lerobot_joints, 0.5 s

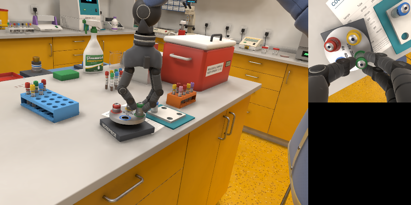R joints 128 18 -120 121 -58 22 -29, 606 2 92, 0 0 -100, -77 -64 0, 12, tips 0 -18 176, 15 18 178, -15 16 177. Torso joints 618. Base. Camera 298 658 380, 34 -87 -36, -91 -40 10
{"j1.pos": 127.8, "j2.pos": 17.9, "j3.pos": -119.5, "j4.pos": 121.4, "j5.pos": -57.8, "j6.pos": 22.4, "j7.pos": -29.4, "grip.pos": 8, "thumb_x.pos": 0.0, "thumb_y.pos": -17.5, "thumb_z.pos": 175.9, "index_x.pos": 15.2, "index_y.pos": 17.6, "index_z.pos": 177.8, "middle_x.pos": -15.2, "middle_y.pos": 15.9, "middle_z.pos": 177.4, "t1.pos": 617.8, "forward.pos": 0.0, "left.pos": 0.0, "turn_left.pos": 0.0}

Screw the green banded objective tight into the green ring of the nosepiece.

{"j1.pos": 125.0, "j2.pos": 19.5, "j3.pos": -115.6, "j4.pos": 121.1, "j5.pos": -62.8, "j6.pos": 21.9, "j7.pos": 25.0, "grip.pos": 0, "thumb_x.pos": 0.0, "thumb_y.pos": -3.6, "thumb_z.pos": 169.6, "index_x.pos": 15.2, "index_y.pos": 6.6, "index_z.pos": 173.4, "middle_x.pos": -15.2, "middle_y.pos": 5.4, "middle_z.pos": 173.4, "t1.pos": 616.2, "forward.pos": 0.0, "left.pos": -0.1, "turn_left.pos": 0.0}
